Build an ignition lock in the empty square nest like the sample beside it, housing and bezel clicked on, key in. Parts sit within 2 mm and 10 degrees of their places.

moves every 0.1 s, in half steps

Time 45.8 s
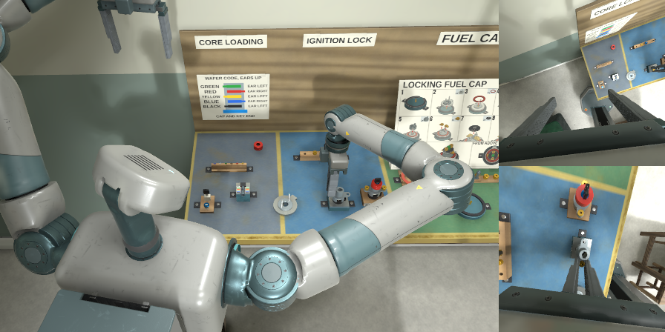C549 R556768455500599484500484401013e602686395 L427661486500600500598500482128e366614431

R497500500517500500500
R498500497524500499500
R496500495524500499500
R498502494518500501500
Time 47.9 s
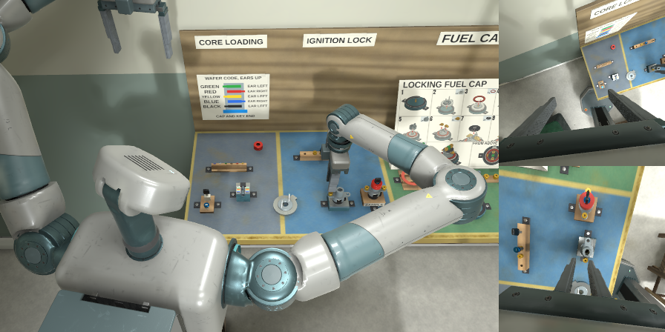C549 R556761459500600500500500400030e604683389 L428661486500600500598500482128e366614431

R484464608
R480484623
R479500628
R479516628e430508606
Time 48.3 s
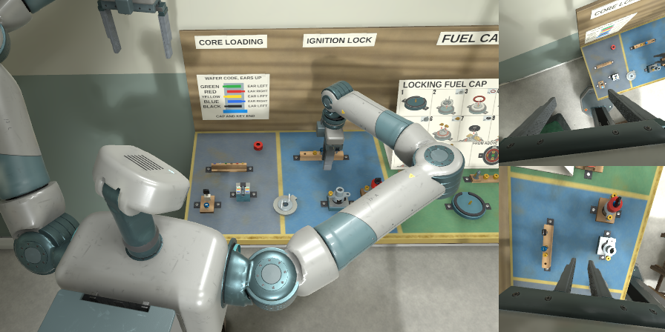C549 R553757477500600499500499400030e596681404 L427661487500600500598500482128e366614431

R480526626e424514605
R482536619e424522598
R484542605
R487542582
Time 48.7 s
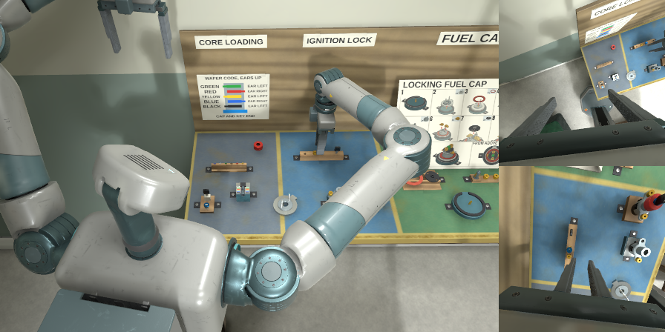C549 R551762497500600499500499400030e584683420 L427661486500600500598500482128e366614431

R491540554
R496530531
hold
R500506503
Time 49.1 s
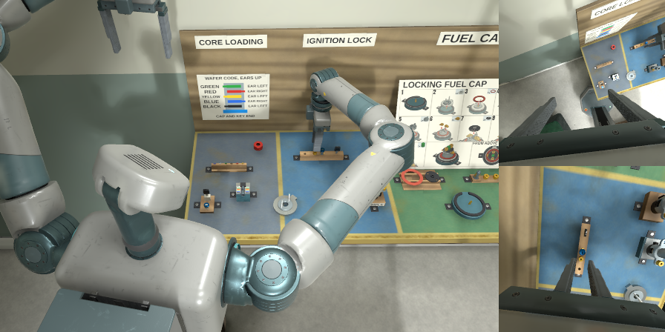C549 R550768505500600499500499400030e579687425 L427661486500600500598500482128e365614431

hold
hold
hold
R499508498
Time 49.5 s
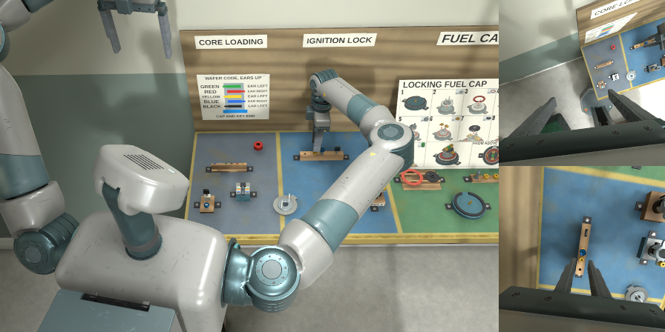C549 R550768505500600500500500400030e579687425 L427661486500600500598500482128e365614431

R499520498
R499530498
R499534498
R499532498
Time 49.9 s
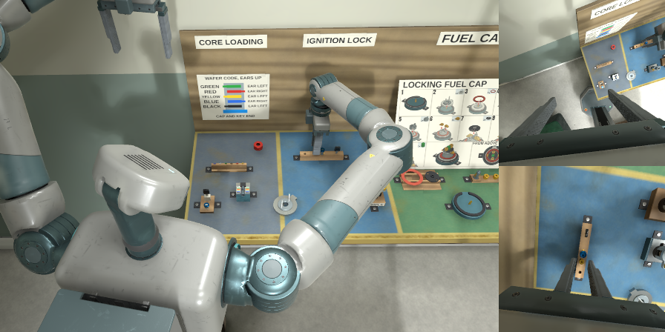C549 R550773505500600500500500400030e579689426 L427661486500600500598500482128e366614431

R499528498
R499520498
hold
hold
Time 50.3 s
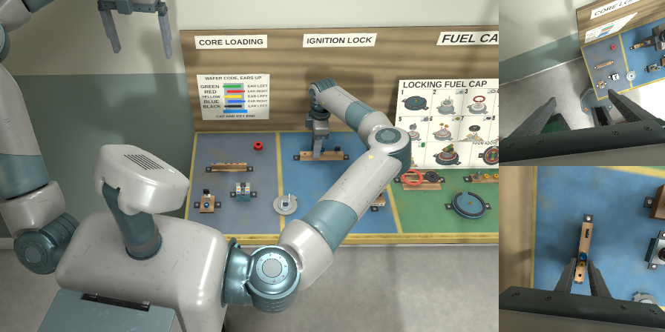C549 R550776505500600500500500400030e579692426 L427661486500600500598500482128e366614431

hold
R498500497500500500470
hold
hold
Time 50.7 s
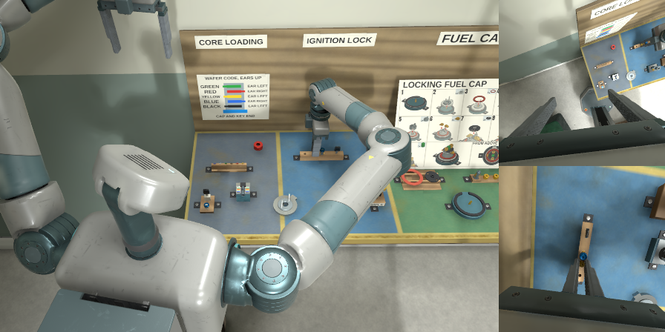C549 R550777505500600500500500400013e579692426 L427661486500600500598500482128e366614431

R499498498
R499496498
R499486498
R499472496
R503458488
R509450473
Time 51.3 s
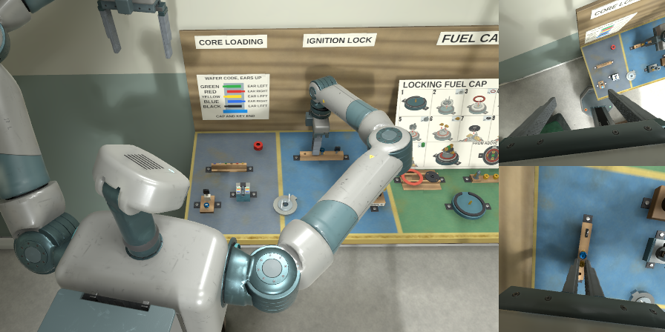C549 R550774504500600500500500400013e579690426 L427661486500600500598500482128e366614431

R520446447
R531446421e553464440
R538448401
R543452387
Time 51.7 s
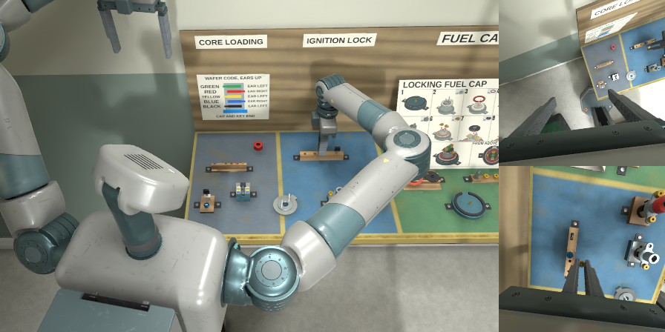C549 R554765494500600500500500400013e587685416 L427661486500600500598500482128e365614431

R545460381
R547466377
R547472377
R547478377
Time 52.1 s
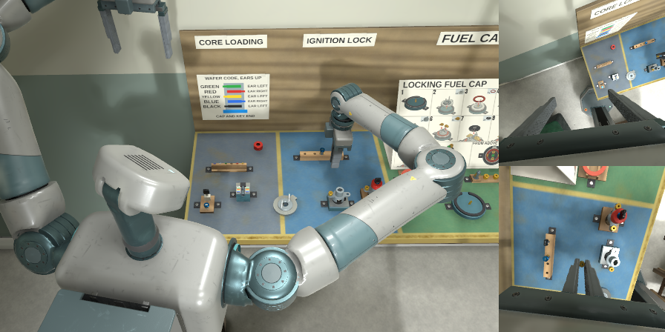C549 R562759475500600501500501400013e599682398 L427661486500600500598500482128e366614431

R544488386
R538498398
R528510424e528510431
R517516450
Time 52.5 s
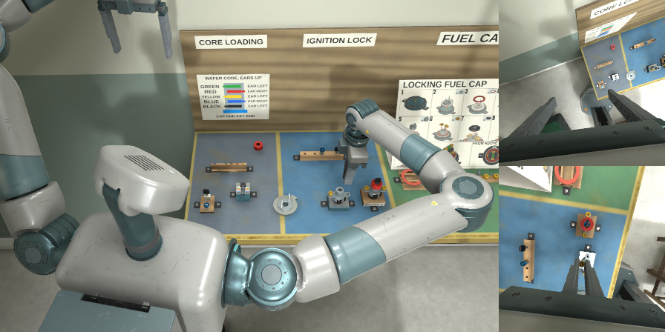C549 R569759458500600500500500400013e607685382 L428661486500600500598500482128e366614431

R508514474
hold
hold
R498498497
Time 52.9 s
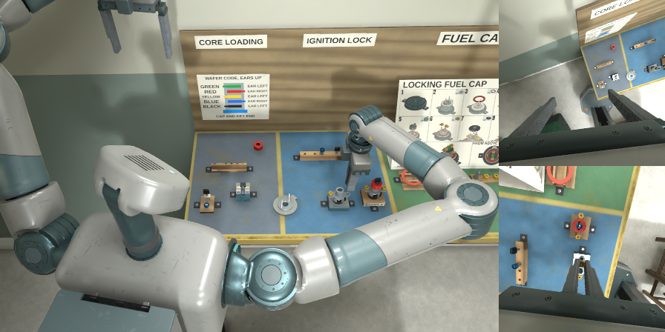C549 R570761455500600500500500400013e608685379 L427661486500600500598500482128e366614431

hold
hold
R499508498493500500500
R499518498484500499500
R499528498479500498500
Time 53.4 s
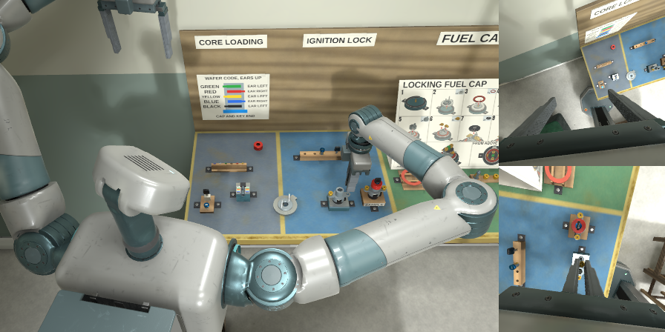C549 R570762455500600496500496400013e607685381 L428661486500600500598500482128e366614431

R497530500476500498500
R498528497482500499500
R499520498487500500500
R499512498
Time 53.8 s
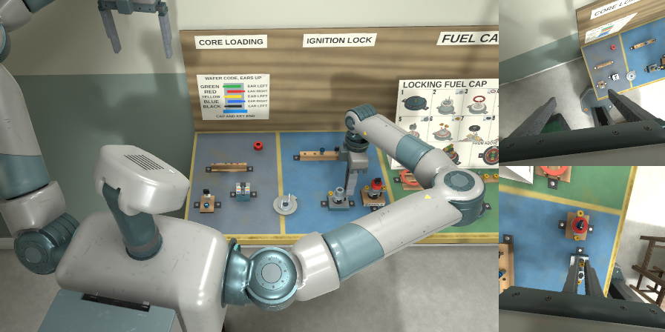C549 R570767455500599485500485401013e605686388 L427661487500600500598500482128e366614431

R499506498
R497502500504500499500
R497500502509500498500
R497502500517500500500
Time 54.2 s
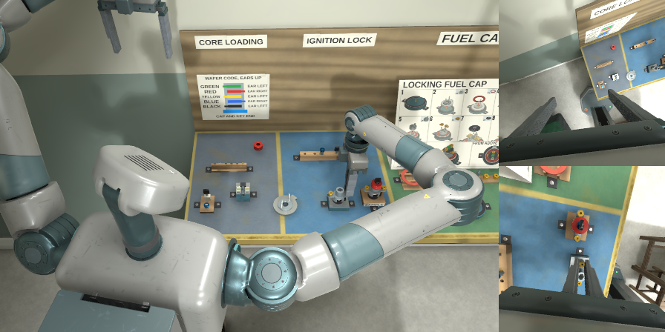C549 R570768455501599485500485401013e605687388 L427661486500600500598500482128e366614431

R499502498524500502500
R499502496524500502500
R499502496518500501500
hold
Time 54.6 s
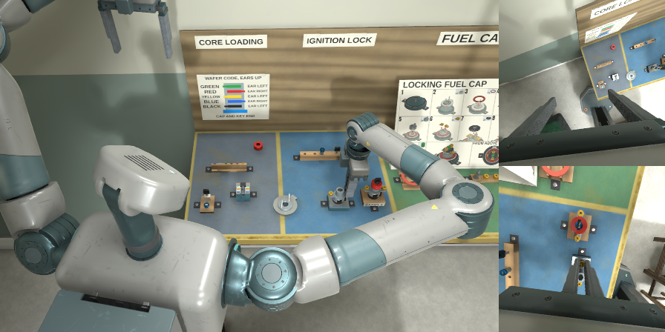C549 R570769455500600498500498400013e608688381 L428661486500600500598500482128e366614431

R496500498504500499500
hold
hold
hold
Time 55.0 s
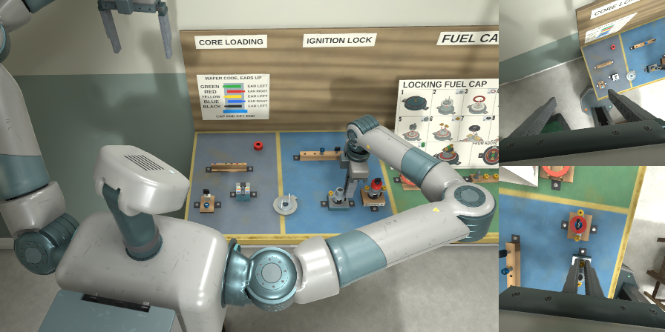C549 R570769455500600500500500400013e608688380 L427661486500600500598500482128e366614431

hold
R499498498500500500511
hold
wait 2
R498492497
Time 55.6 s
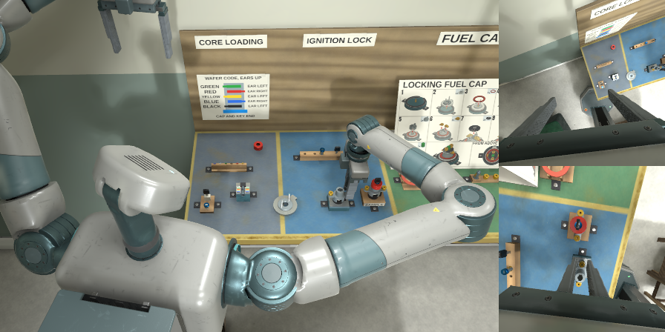C549 R570769455500600499500499400024e608689380 L427661486500600500598500482128e366614431

R498480497
R497466500500500500510
R497454502
R494442512e492474513
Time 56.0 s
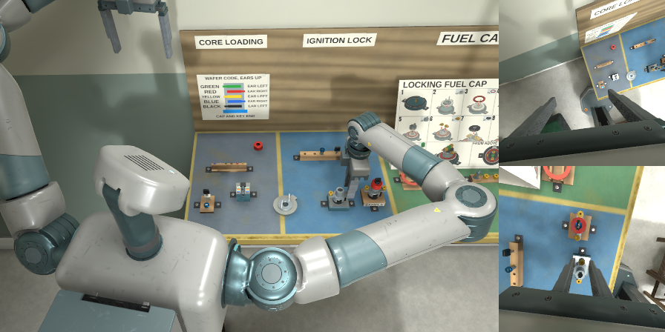C549 R570765455500600499500499400034e608687380 L428661486500600500598500482128e366614431

R489428528e486466528
R483426553e476460551
R475434579
R468456600
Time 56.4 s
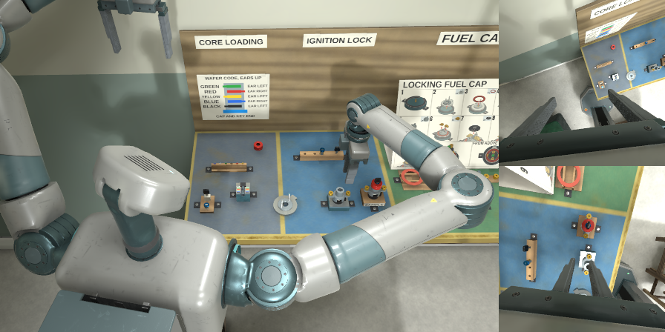C549 R568754462500600499500499400034e605682386 L427661486500600500598500482128e366614431

R464476612
R462496616502500499500
R464512618
R462524616e431508605
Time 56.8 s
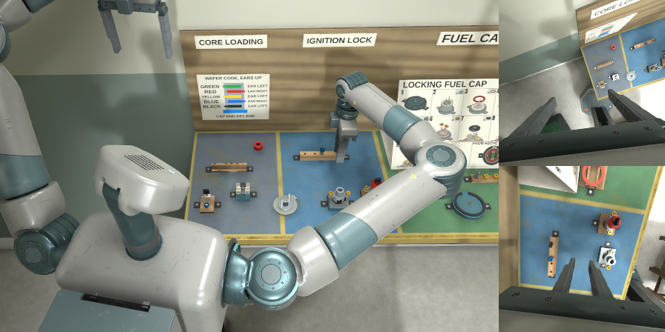C549 R563752481500600499500499400034e596680403 L427661487500600500598500482128e366614431

R464536612e427514603
R467542603
R472548589
R479546568
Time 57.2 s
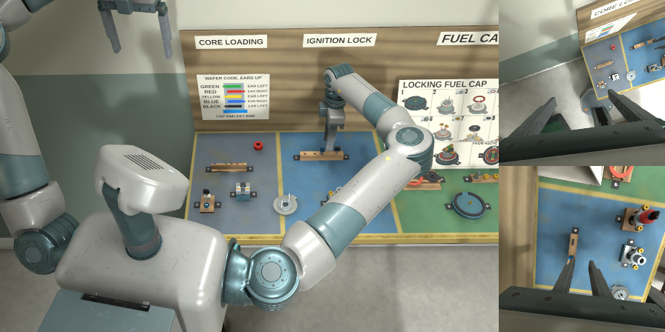C549 R557759499500600499500499400034e585682419 L427661486500600500598500482128e366614431

R487542545
R491530524
hold
hold
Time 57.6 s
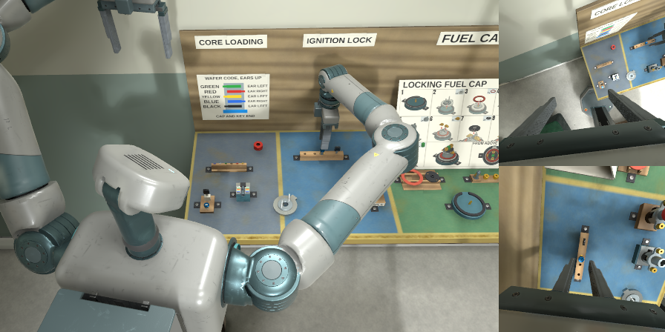C549 R556765505500600499500499400034e580686424 L427661486500600500598500482128e366614431

R500500500
hold
hold
R499508498
R498518497
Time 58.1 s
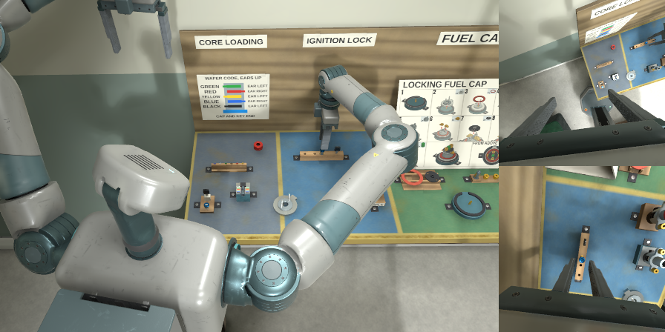C549 R556765505500600500500500400034e580686424 L427661486500600500598500482128e366614431

R498528497
R499532498
R499532498
R499528498
